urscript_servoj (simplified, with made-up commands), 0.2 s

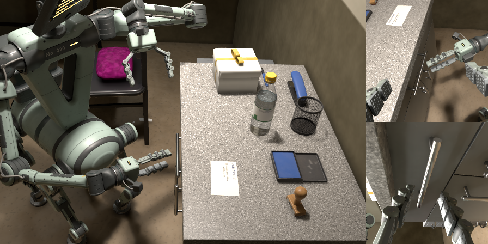R joints 24 18 -22 94 -86 61 -146, 582 44 751, 20 97 -15, -13 -13 -98, 44. L joints 94 53 -57 139 -102 90 60, 470 101 982, 67 -29 -68, -40 -92 0, 116. Torso joints 233. Camera 1228 -581 1704, -51 56 -66, 72 69 4
right: servoj([0.4167, 0.3153, -0.3846, 1.6442, -1.5092, 1.0624, -2.5526])
right: rq_move(158)
left: servoj([1.6361, 0.9303, -0.9879, 2.4212, -1.7886, 1.5706, 1.0480])
left: rq_move(0)
set_torso([0.233])

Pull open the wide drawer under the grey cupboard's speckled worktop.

right: servoj([0.4189, 0.3108, -0.3895, 1.6427, -1.5141, 1.0579, -2.5495])
